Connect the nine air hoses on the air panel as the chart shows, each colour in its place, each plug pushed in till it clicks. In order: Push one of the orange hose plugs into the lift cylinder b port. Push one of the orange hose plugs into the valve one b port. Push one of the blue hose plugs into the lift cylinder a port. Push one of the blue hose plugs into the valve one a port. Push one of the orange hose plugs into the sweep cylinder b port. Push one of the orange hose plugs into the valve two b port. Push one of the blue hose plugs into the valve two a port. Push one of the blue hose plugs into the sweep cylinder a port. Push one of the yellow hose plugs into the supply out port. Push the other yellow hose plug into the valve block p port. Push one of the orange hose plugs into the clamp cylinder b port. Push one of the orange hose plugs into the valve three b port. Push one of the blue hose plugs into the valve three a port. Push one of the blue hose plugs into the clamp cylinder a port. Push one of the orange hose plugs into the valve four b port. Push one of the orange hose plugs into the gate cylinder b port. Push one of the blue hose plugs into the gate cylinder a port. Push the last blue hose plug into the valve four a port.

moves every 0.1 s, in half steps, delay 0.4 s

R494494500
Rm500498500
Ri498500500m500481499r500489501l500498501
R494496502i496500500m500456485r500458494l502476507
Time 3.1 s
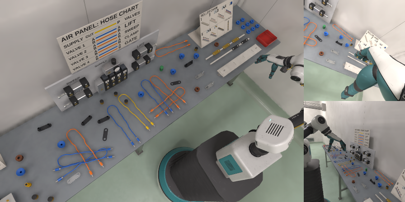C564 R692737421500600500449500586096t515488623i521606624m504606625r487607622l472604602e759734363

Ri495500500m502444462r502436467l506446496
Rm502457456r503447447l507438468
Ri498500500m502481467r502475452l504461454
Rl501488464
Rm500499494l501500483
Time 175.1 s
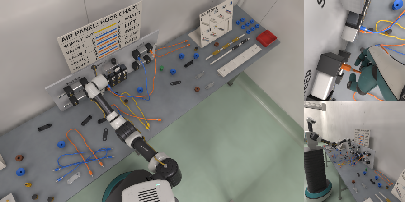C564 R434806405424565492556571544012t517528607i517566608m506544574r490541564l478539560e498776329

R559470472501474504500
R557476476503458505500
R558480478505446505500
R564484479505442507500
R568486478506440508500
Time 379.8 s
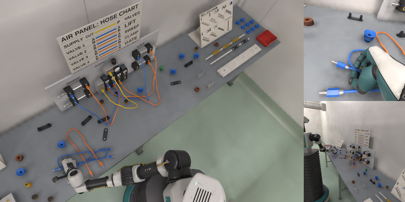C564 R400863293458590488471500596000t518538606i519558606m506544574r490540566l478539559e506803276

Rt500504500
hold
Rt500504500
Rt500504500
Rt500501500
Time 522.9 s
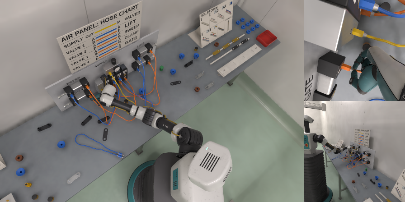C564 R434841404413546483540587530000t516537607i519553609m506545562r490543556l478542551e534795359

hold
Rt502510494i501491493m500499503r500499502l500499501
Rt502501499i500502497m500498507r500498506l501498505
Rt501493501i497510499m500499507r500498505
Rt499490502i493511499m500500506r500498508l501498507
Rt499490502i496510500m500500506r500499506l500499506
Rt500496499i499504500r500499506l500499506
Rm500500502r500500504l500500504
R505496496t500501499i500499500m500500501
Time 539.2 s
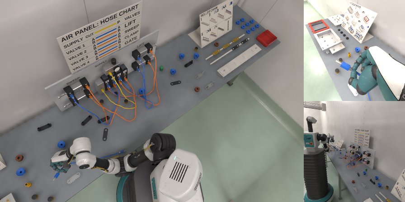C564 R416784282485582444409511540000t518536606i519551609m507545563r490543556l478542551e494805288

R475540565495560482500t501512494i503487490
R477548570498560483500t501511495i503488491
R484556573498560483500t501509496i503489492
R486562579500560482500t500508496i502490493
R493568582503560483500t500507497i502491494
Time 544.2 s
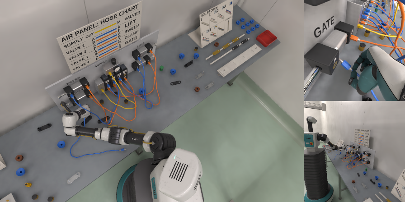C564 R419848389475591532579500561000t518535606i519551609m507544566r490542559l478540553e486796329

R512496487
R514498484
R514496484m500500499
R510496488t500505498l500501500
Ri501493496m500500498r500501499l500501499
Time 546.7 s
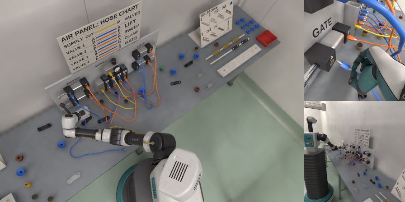C564 R419844385475591532579500561000t518536606i520551609m507544566r490542559l478541553e487797328

R495490503t500506497i501493495m500501498r500500499l501500499
R496492505t501507497i502492495r500500498l500501498
R496494506m500501498r500501498
Rm500500498r500501498
hold
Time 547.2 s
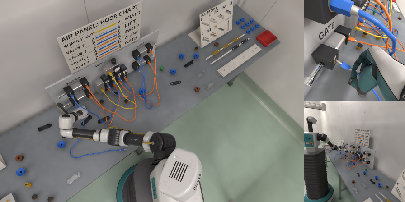C564 R416840384475592532579500562000t518536606i519551609m507544566r490542559l478541553e484795327

Rt500505498i501494496
Rt500504498m500500501r500499501l501500501
Rm500500502r500499502l501499502
R504496500m500499503
R508496503r500500502
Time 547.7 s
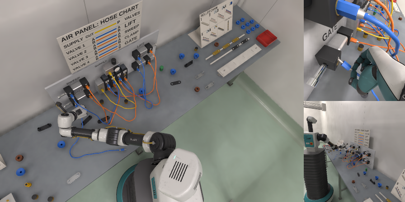C564 R415840385475591532579500562000t518536606i519551609m507545564r490543557l478542552e483794327

R512498505l500500501
R513498507t500505498
R508498507t501506497i502493495r500500499
R504496507m500501499r500500498l500500499
R498496505t501507497i502492494m500501498l500501498
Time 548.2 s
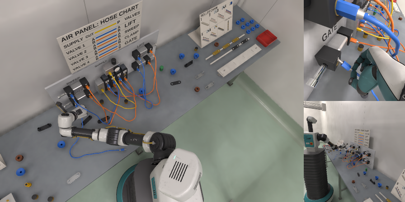C564 R416840385475591532579500562000t518535606i519551609m507544566r490542559l479541553e484794328

R495494507r500501498
R494494510m500500498r500501498l500501498
R494494510
R497496508
R498498505m500501499
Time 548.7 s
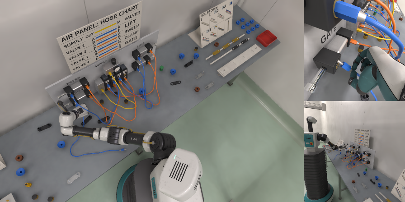C564 R416841387475592532579500562000t518535606i519551609m507545565r490542558l478541553e483794329

R497496504
hold
R503496496
R508496494t501508497i502491494
R509496491t501510496i502490493
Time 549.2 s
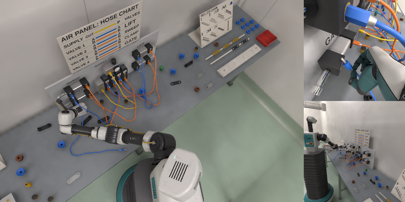C564 R415840390475591532579500562000t518535606i519551609m507545563r490543556l478542551e481791329

R510496488t501507497i502493495
hold
hold
hold
R504496498
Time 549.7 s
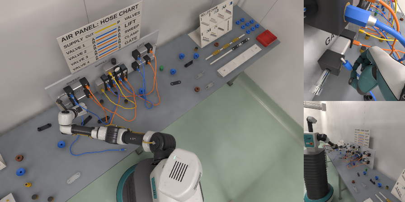C564 R415840389475591532579500561000t518536606i519551609m507546563r490543556l478542551e482792329

hold
R508496494
R512496487
R515496481
R517496480
R517496480
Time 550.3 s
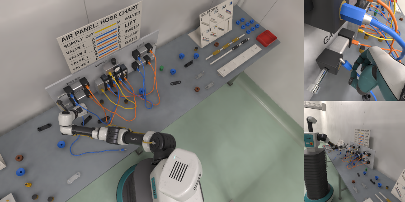C564 R416840388475591532579500561000t518536606i519551609m507546563r490543556l478542551e483793329

R515496481
R513496482
R512496485
hold
hold
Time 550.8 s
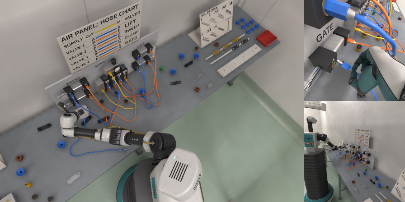C564 R419840384475591532579500562000t518536606i519551609m507546563r490543556l478542551e487798328

hold
R500502500
R497506504
R496510505
R494510505
R495510503
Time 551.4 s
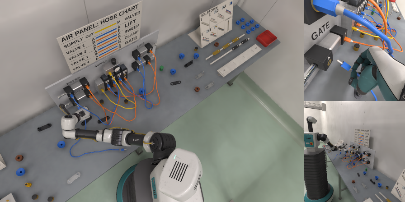C564 R420840382475592532579500562000t518536606i519551609m507546563r490543556l478542551e489799328

R496506502
R498502501
hold
hold
hold
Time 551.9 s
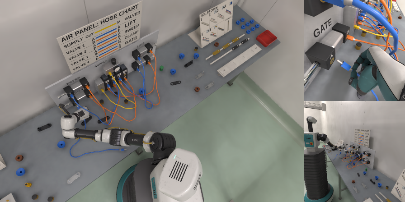C564 R418844383475592532579500561000t518536606i519551609m507546563r490543556l478542551e487797327

R501500502
R499504503
R497504504
R499504503
R500500500
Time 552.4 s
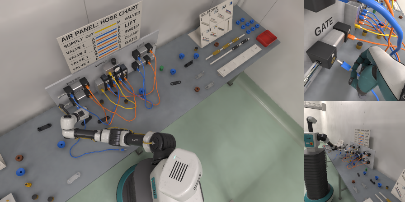C564 R418844384475592532579500562000t518536606i519551609m507546563r490543556l478542551e486797327

hold
hold
hold
R500496500
R497496504
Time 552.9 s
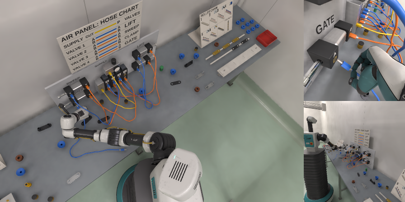C564 R417846385475591532579500561000t518536606i519551609m507546563r490543556l478542551e485795327

R496496505
R498496505
R498494505
R498492505
hold
Rt500505498i501494496
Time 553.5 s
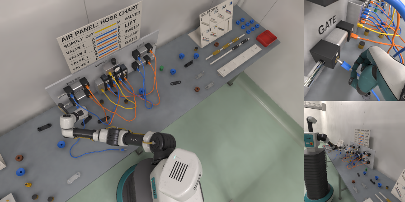C564 R416846386475592532579500562000t518536606i519551609m507546563r490543556l478542551e483794327

Rm499499502r500500501l501499501
Ri502493495r500499502
Rt501506497l501499502
R501494502i501492494m500500502
R500482504t500508496r500500501
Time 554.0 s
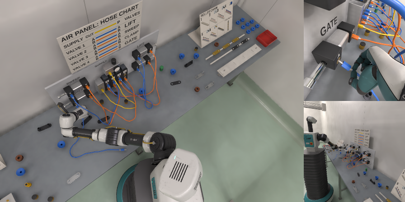C564 R416846386475591532579500562000t518536606i519551609m507545563r490543556l478542551e482793327

R498474505
R501470506t500509496i499491494
R499468507t500510496i500491493
R500470509t500509496
R499476507t500506497i501493495
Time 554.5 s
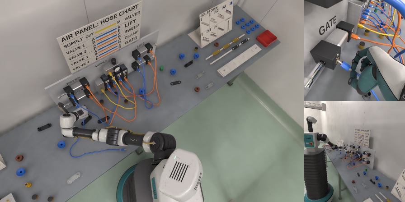C564 R416845386476592531579500561000t519535606i522550609m506545566r490542559l479541553e483794327

Rt501505498i502493496m500499501r500500501l500500501
Rt501506497i502493495
R501494502t500507497i499493495
hold
Rt498509496i496493495
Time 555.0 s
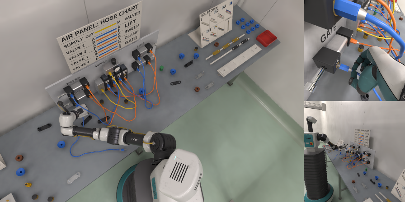C564 R417841387475592531579500562000t518536606i521551609m506544566r490542559l478541553e484794329

Rt499510496
Ri497492493m500500499
Rt500510495i500490492r500500499l501500499
Rt500511495l500500499
Rt500508496i500493494m500500501r500499500l501500500
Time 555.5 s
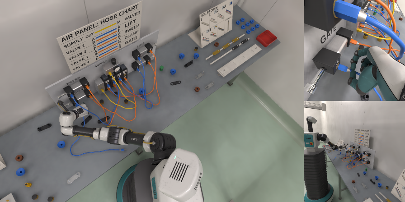C564 R416841387475592532579500561000t519535606i521550609m506544567r490542560l478541554e484794329

Rt500502498i500502497m500500502r500498503l500500502
Rt500497500i499509499m500500506r500499504l500499506
Rt498496500i496511499m500500506l500499505
Rt499495501i498510501m500500506r500500502
Rt498497501i498504501r500500502
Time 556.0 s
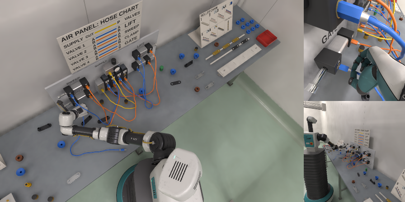C564 R417841387475592532579500561000t519536606i523551608m506544567r490541560l479541554e484794329

Ri499501500l500499501
R503496496t499500500r500500502
Rt500501500
hold
Rt501501500r500500501
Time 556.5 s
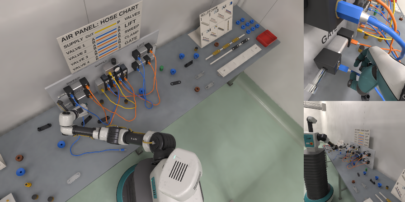C564 R416841387475591532579500561007t517531607i518562608m506543574r490541564l478539559e484794329

hold
hold
R494500501
R487504502
R487502502
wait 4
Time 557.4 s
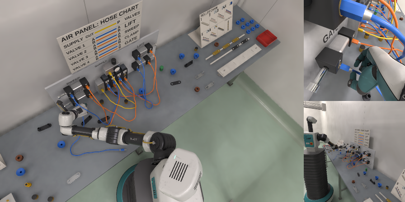C564 R415842388475591532579500561006t518532607i518562608m506543574r490540566l478539560e481791328

hold
Rt500505500i501495500
hold
Ri500495500
Ri500495500
